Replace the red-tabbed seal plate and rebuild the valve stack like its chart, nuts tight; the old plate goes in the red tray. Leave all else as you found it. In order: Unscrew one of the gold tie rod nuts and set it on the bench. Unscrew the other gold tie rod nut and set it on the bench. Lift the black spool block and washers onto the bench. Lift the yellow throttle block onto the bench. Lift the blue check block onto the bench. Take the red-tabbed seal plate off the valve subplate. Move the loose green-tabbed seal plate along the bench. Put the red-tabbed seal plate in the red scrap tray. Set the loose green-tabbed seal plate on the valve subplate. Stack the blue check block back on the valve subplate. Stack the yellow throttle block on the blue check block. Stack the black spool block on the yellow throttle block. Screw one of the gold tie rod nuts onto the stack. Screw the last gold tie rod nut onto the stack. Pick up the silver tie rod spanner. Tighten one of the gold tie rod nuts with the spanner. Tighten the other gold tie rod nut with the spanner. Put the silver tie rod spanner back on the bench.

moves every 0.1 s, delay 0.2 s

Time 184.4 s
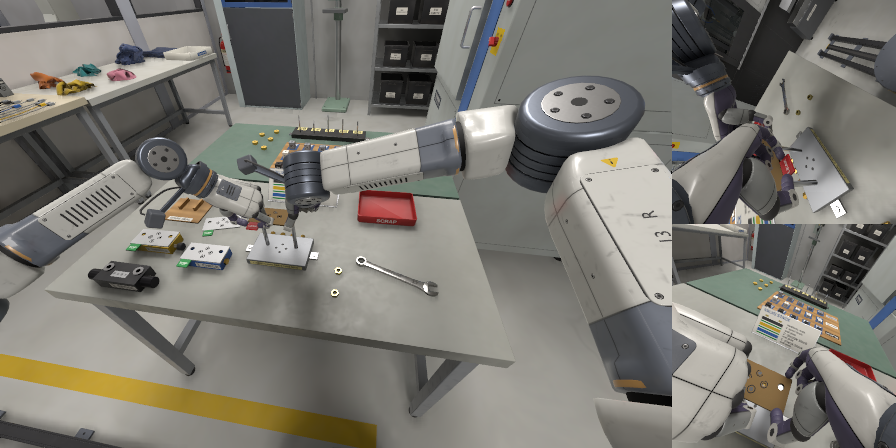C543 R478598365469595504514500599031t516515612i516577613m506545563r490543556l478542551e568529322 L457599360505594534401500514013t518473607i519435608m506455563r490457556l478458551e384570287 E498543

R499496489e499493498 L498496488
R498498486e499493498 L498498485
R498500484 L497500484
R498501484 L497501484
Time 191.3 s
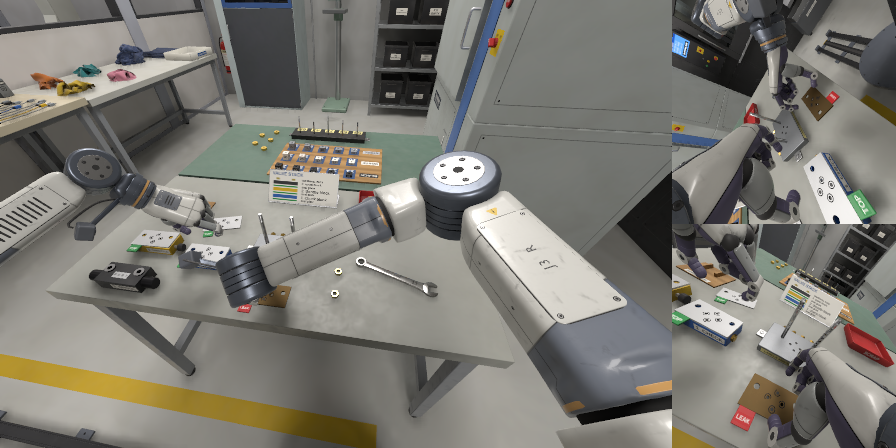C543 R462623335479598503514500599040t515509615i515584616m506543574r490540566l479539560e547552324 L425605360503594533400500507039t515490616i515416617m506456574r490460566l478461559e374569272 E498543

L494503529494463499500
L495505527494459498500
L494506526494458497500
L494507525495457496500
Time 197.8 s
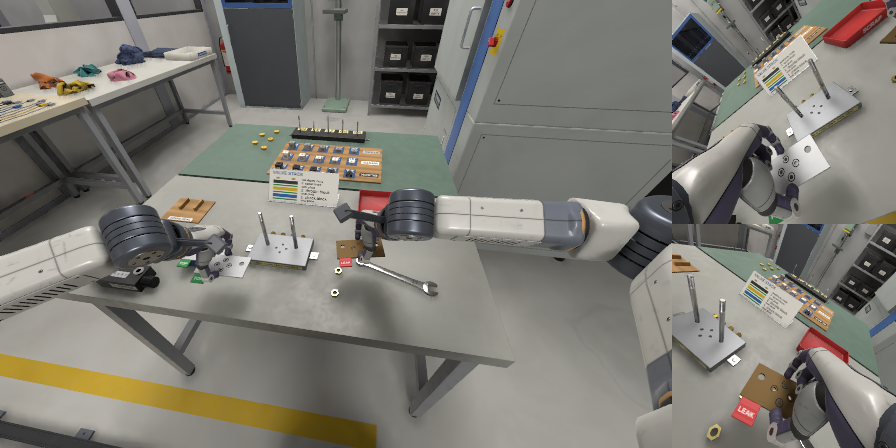C543 R521611358479598498493500600031t518515613i517577614m506545563r490543556l478542551e613559309 L445614339500600500490500401030t518484613i518423614m506455563r490457556l478458551e373569270 E498543

R519504549500498500500 L531513493499502500500
R519503550 L521513495
R520504549501499500500 L511511498
R520504548501499500500 L504508499
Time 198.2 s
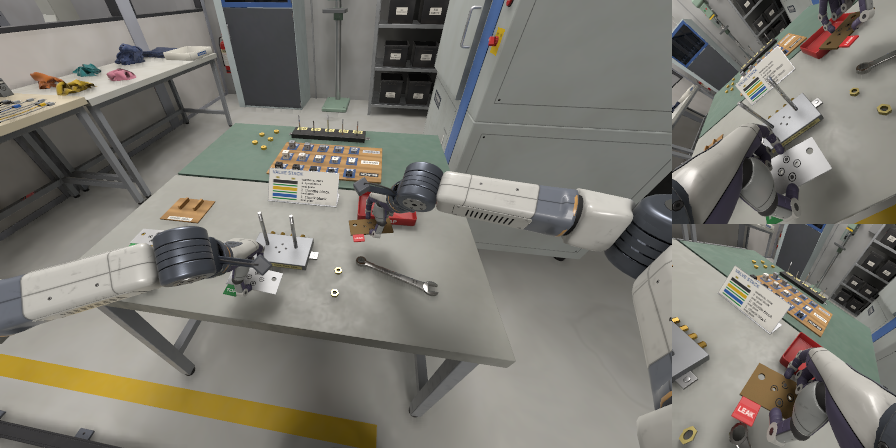C543 R529613379480598497490501600031t518515613i517577614m506545563r490543556l478542551e610559310 L460619335499600500487500401030t518484613i518423614m506455563r490457556l478458551e380574280 E498543

R519504548501499500500e483502511
R518504548501499500500e479503512
R517506544501499500500e476505514
R515510537500499500500
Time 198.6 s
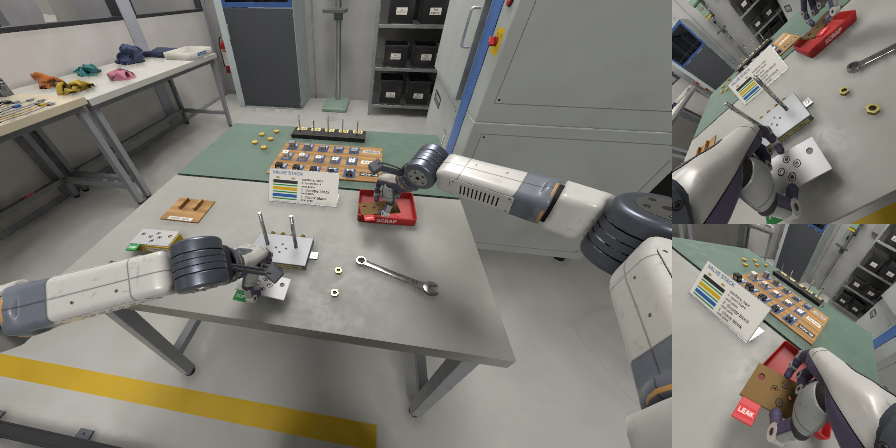C543 R537614399479598497489500599031t518515613i517577614m506545563r490543556l478542551e603560314 L462622335499600500487499401030t518484613i518423614m506455563r490457556l478458551e381576281 E498543

R511511527
R507510518
R503509509 L500500500
R501508503
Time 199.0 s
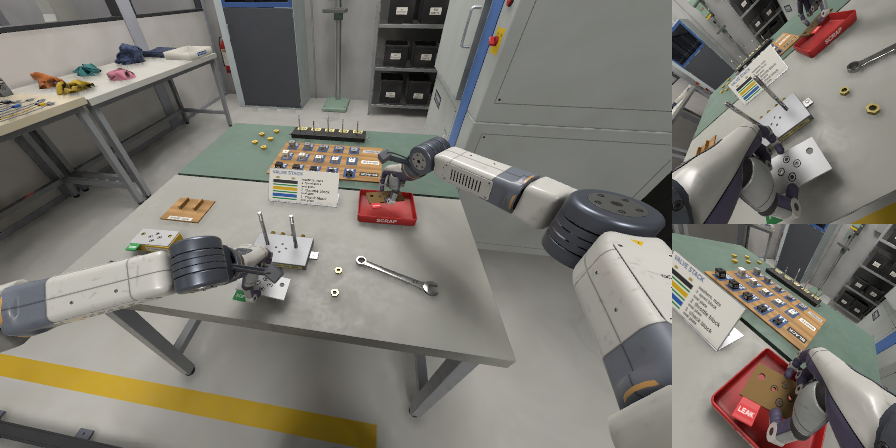C543 R543618414479598497487501599031t518515613i517577614m506545563r490543556l478542551e594564318 L462622335500600499487499401030t518484613i518423614m506455563r490457556l478458551e381576280 E498543

hold
R500501500
hold
hold
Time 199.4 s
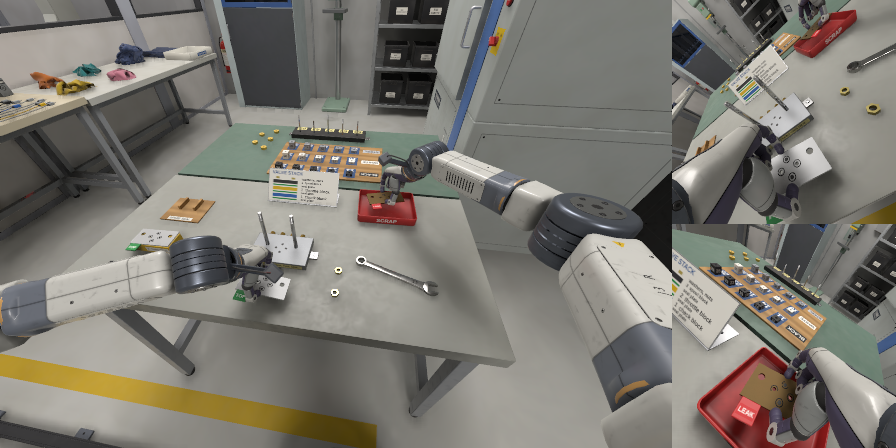C543 R543621415479598497488500599031t518515613i517577614m506545563r490543556l478542551e593565319 L462622335500600499487499401030t518484613i518423614m506455563r490457556l478458551e381576281 E498543

R501507500 L500507500
R503515500 L500514500
R503517500 L500516500
R502513500 L500513500
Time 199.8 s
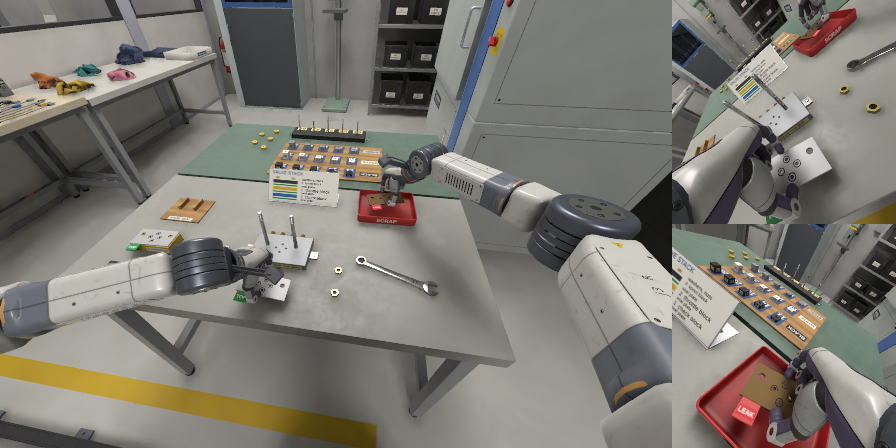C543 R544624415479598497488500599031t518515613i517577614m506545563r490543556l478542551e593566319 L462625335500600499487499401030t518484613i518423614m506455563r490457556l478458551e381577280 E498543

R501510499 L500512499
R500510499 L500510499
R500509500 L500508500
R500506501t501526492i502476489 L500506501t502474492i501524489
